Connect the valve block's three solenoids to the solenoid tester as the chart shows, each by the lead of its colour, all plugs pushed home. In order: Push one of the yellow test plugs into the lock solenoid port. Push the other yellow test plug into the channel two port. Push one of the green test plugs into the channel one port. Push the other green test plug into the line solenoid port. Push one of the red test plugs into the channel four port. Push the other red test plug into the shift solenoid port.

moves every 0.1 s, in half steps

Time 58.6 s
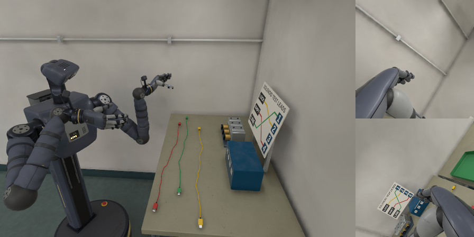C528 R437599462568504573571519432096t515488623i521606624m504606625r487607622l472604602e370641383 L491601573598510519514539409096t515512623i521394624m504394625r487393622l472396602e444687547

hold
R500496500 L500494500
R500484500e500484500 L500484500e500484500
R500466500e500468500 L500468500e497468501
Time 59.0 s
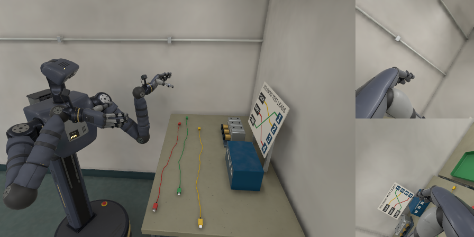C528 R438596462568504573571519432096t515488623i521606624m504606625r487607622l472604602e370640383 L491598573598510519514539409096t515512623i521394624m504394625r487393622l472396602e444686547

R497452501e500454500 L497454501e500454500
R497446501e503448499 L497446501e509446496
R500452500e502452501 L500450500e506452497
R501458498e500458500 L501456498e501456498
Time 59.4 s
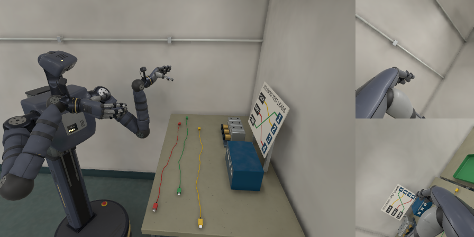C528 R437586462568504573571519432096t515488623i521606624m504606625r487607622l472604602e370630383 L491588573598510519514539409096t515512623i521394624m504394625r487393622l472396602e445675547

R500458500e500458500 L500460500e497458501
R500456500e500456500 L500458500e499458502
R499458502e500458500 L499458502e499458502
R500464500e498462499 L499462502e495462501
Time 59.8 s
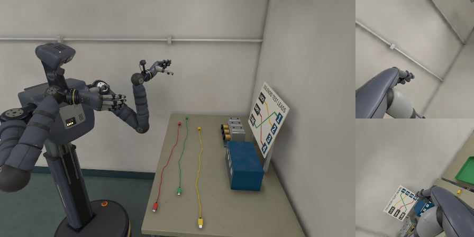C528 R437577462568504573571519432096t515488623i521606624m504606625r487607622l472604602e370620383 L491579573598510519514539409096t515512623i521394624m504394625r487393622l472396602e445666547

R500474500e496472500 L500474500e489474503
hold
hold
hold
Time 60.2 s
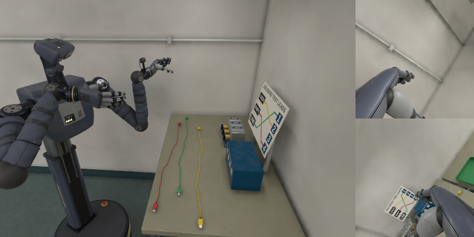C528 R437575462568504573571519432096t515488623i521606624m504606625r487607622l472604602e370617383 L491577573598510519514539409096t515512623i521394624m504394625r487393622l472396602e444663547

hold
hold
B500500501
B500500507
B500500519
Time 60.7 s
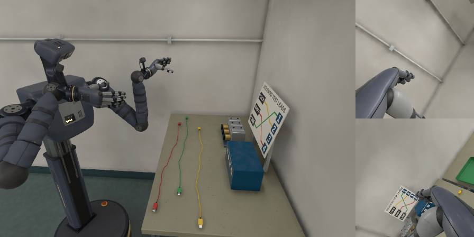C528 R438574462568504573572519433096t515488623i521606624m504606625r487607622l472604602e370617384 L490576574598510519514539409096t515512623i521394624m504394625r487393622l472396602e444663548

L499500502 B500500533
L500500504 B500500546
R501500505 L500500507 B500500556
B500500564
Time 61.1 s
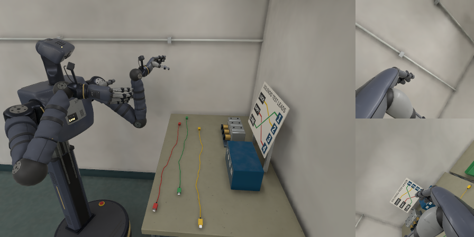C528 R443574475558504581580519442096t515488623i521606624m504606625r487607622l472604602e386617388 L482576592594510531525539411096t515512623i521394624m504394625r487393622l472396602e438663560

B500500570
R499498502 L497500501 B500500575
B500500577
B500500577
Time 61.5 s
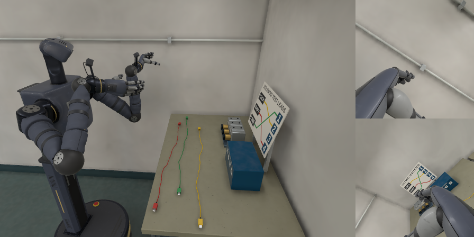C528 R449574498539504592590519461096t515488623i521606624m504606625r487607622l472604602e413617401 L461576621585510551544539419096t515512623i521394624m504394625r487393622l472396602e426663580

B500500575
B500500571
B500500563
B500500554
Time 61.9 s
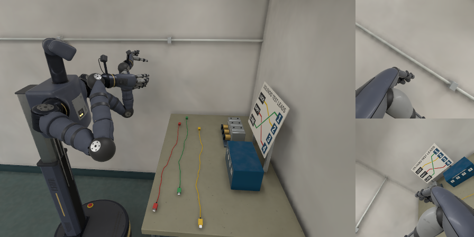C528 R450574521519504598596519481096t515488623i521606624m504606625r487607622l472604602e434617418 L435577643573510568560539430096t515512623i521394624m504394625r487393622l472396602e410663596

R499500497 B500500544
L502498497 B500500532
R500500496 B500500519
B502500507
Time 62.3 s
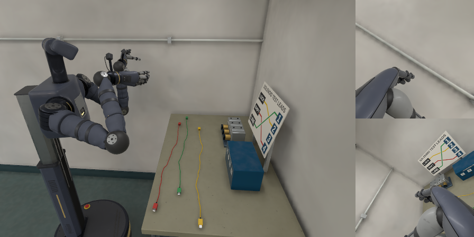C528 R448574532509504600598519491096t515488623i521606624m504606625r487607622l472604602e443617428 L422576652566510575567539436096t515512623i521394624m504394625r487393622l472396602e401663602

L503498495 B509500501
B522500499
L509502501 B537500499
B548500499
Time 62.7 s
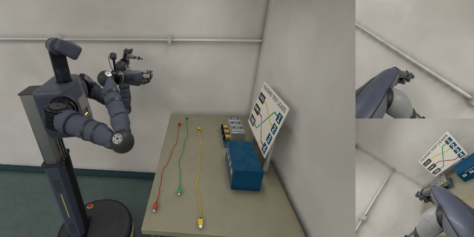C528 R455574532509504600598518491096t515488623i521606624m504606625r487607622l472604602e452617429 L428576652566509575567539437096t515512623i521394624m504394625r487393622l472396602e410663604

B556500499
B561500500
B562500500
B559500500
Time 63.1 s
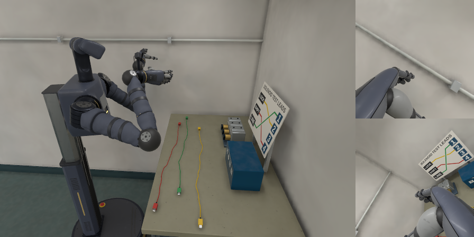C528 R482574536509504600598519491096t515488623i521606624m504606625r487607622l472604602e477617433 L456576657565510575567539437096t515512623i521394624m504394625r487393622l472396602e434663607

B552500500
B543500500
R494498499 B530500500
B516500500
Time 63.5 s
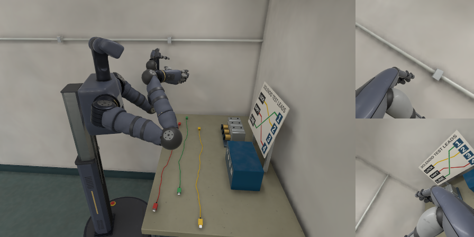C528 R502575539509505600598519491096t515488623i521606624m504606625r487607622l472604602e495617436 L476577660565510575567539437096t515512623i521394624m504394625r487393622l472396602e453663610

B504500494
B500500481
B499500463
R503500495 L505500496 B500500447
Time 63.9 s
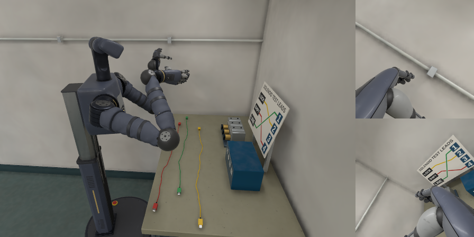C528 R501574534514504599597518485096t515488623i521606624m504606625r487607622l472604602e492617431 L481576656569509571563539433096t515512623i521394624m504394625r487393622l472396602e459663607

B500500438
L506500494 B500500435
B500500439
B500500449
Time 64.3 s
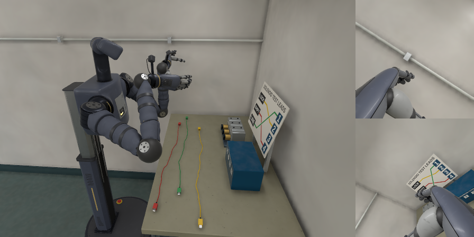C528 R503574513532504595593519468096t515488623i521606624m504606625r487607622l472604602e473617414 L506576636581510557550539423096t515512623i521394624m504394625r487393622l472396602e474663594

B500500465
B499500483
L501502505
R501500505 L499500506
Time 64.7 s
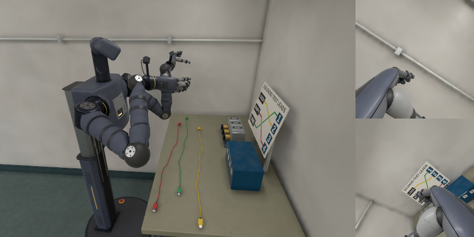C528 R502574506538504592590519462096t515488623i521606624m504606625r487607622l472604602e466617409 L514576629585510552545539419096t515512623i521394624m504394625r487393622l472396602e478663588

hold
hold
R499500497
hold
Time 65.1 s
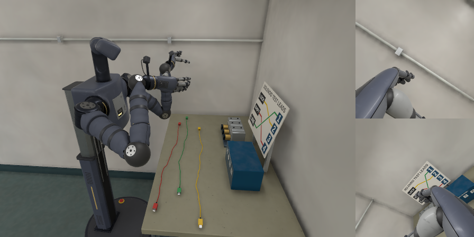C528 R502574506538504592591519462096t515488623i521606624m504606625r487607622l472604602e466617409 L513576629585510552545539420096t515512623i521394624m504394625r487393622l472396602e478663588

hold
hold
hold
Li499500500m500513500r500505501
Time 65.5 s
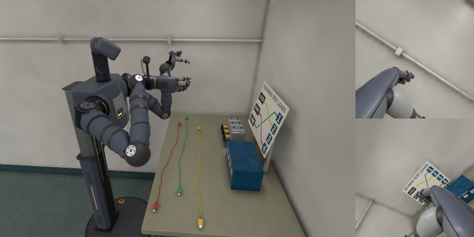C528 R502574507538504592591519462096t515488623i521606624m504606625r487607622l472604602e466617409 L513576629585510552545539420096t515512623i521394624m504394625r487393622l472396602e478663589

Li496500500m500539491r500528499l501515506
Li495500500m501555468r501559478l505546502
Li496500500m502544454r502557452l507562477
Lm502520462r503531449l505544453
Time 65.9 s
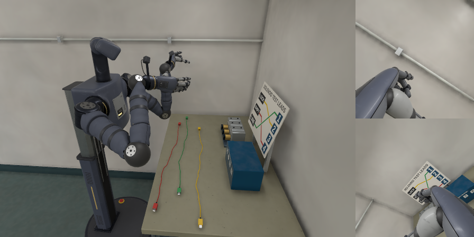C528 R502574506538504592591519462096t515488623i521606624m504606625r487607622l472604602e466617409 L513576629585510552545539420074t515512623i516395624m505452593r489454597l476446601e478663588

Lm501505481l502515462
Ll500499480
Lr501500498l500499495
Lr501500499l501500497
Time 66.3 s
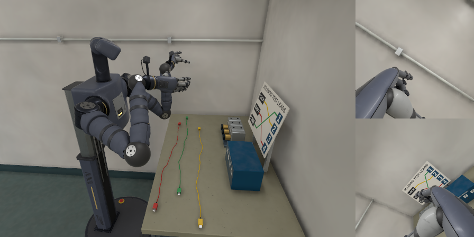C528 R502574506538504592591519462096t515488623i521606624m504606625r487607622l472604602e466617409 L513576629585510552545539420072t515512623i516395624m506457575r490460567l478461561e478663588

Ri498500500m500487500r500495501
Ri496500500m500461491r500472499l501485506
Ri495500500m501445468r501441477l505454502
Rm502456454r502443452l507438477
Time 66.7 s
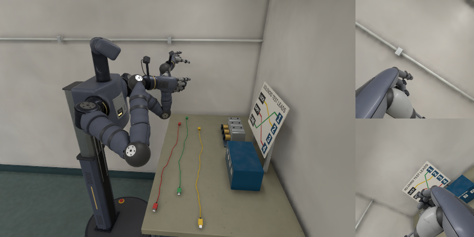C528 R502574506538504592591519462082t515488623i517606624m505564613r486570617l474582609e466617409 L513576629585510552545539420072t515512623i516395624m506457574r491460566l479461560e478663588

Ri498500500m502480462r504470449l505456453
Rm501495481l502485461
Rl501501480
Rl501501495
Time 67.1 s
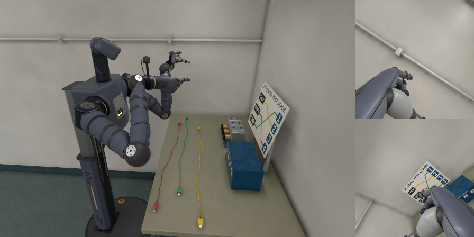C528 R502574506538504592591519462072t515488623i515605624m506544575r490540567l478539562e466617409 L513576629585510552545539420072t515512623i516395624m506457574r491460566l479461560e478663588

R507502495505498503500t500506502i500494502r500500499l501500497 L503504499501500503500t500494501i499511501
R529508482516496509500t500512502i500489502 L512514495504502509500t500488501i499517501
R550516469528492516500t500511501i500488501l500500499 L520526493508504518500t500487501i500515501
R563526458539490520500t500511500i500489500 L525532489509504524500t500487500i500513500
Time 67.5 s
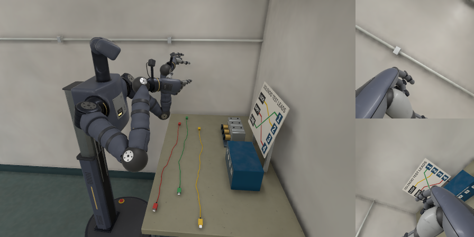C528 R507576503535497594590528467055t515499625i515594626m506543574r490540566l479539560e463623407 L515579629585514551541544420052t515501624i515411625m506457574r491460566l479461560e476665589

R567534451545490521500t500509499i500490499 L528538488510506527500t500487500i500513500
R567542448550488522500t500510500i500489500 L529544489513506530500t500487500i500512500
R562546448554490519500t500511500i500488500 L529550489514506531500t500488500i500507500e465522521
R555552448555492517500t500511500i500488500 L529554489513506533500t500490500i500505500e462522522
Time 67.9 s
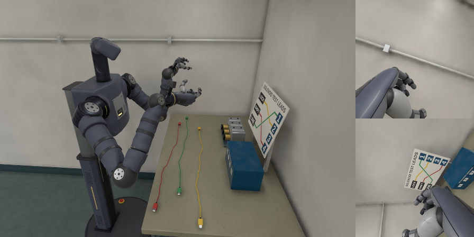C528 R522583493530468590586551489036t515511625i515580626m506543574r490540566l479539560e452640405 L521589626582528550527559423029t515485624i515425625m506457574r491460566l479461560e470669592

R547556451556494516500t500510500i500495500 L528556491513508533500t500501500e463520520
R539558451556494516500t500508500i500495500 L527556490513508533500t500493499i501513498m500500498r500499498l500500498e464518519
R533558454557496514500t500503499i500492499m500500499 L527556490515508534500t500496500i500502500m500499500r500499500l500500499
R529556457557500514500t500500499i500498500m500501500 L524556491515508534500m500500501
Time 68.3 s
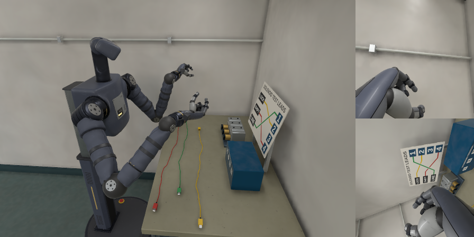C528 R531594481532438572579560516020t515521624i515571625m506543574r490540566l479539560e441654407 L527602624576542549506570429018t515478624i516434625m506457573r491460565l479461559e462673596

R526558459557502514500t500504499i500496499m500501500 L524558491515508534500m500500501l500500501
R522556457556502511500t501513498i501489498m500500498r500500498l500500498 L523558492515510534500
R518556457556504511500t500499500i499500500m500499500r499500500l501500500 L521558491515510534500e469506526
R516556456555508513500t499497501i499505501m500500501r500500501l500500501e465552545 L521558491514510531500e471504527
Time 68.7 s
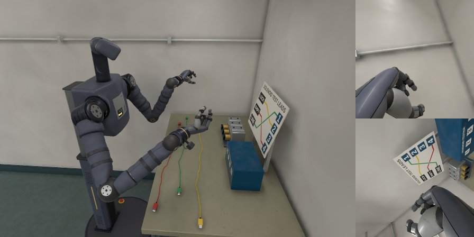C528 R536605471540418541573555539010t516528623i516564624m506543573r490540565l479539559e432664412 L532615622567555550483577438020t515478625i515429625m506457574r491459566l478461560e455675600

R514554455557508514500l500500501e467570578 L519558490514510531500e473502524
R515556453558510512500e466574603 L521560491516510532500e476502521
R513558452556512511500e469566614 L521562491516510532500e477500519
R512560451555514513500e473552611 L521562491516510532500e479498520
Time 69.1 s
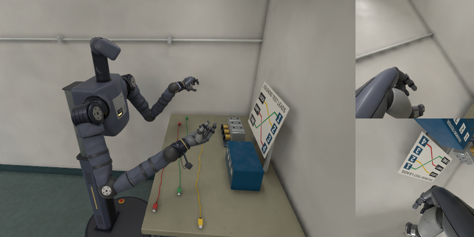C528 R540617460550413502572543555019t515523624i515570625m506544574r490540566l478539560e425679432 L536628620556564553461577449020t515478625i515429625m506457574r491459566l478461560e449676605

R510560450555514513500 L518562492515510534500e482498520
R508560449555516513500 L517562491516512532500e484496521
R506562448555518513500 L517564491514512531500e484496521
R505564447553518512500 L517566491514512531500
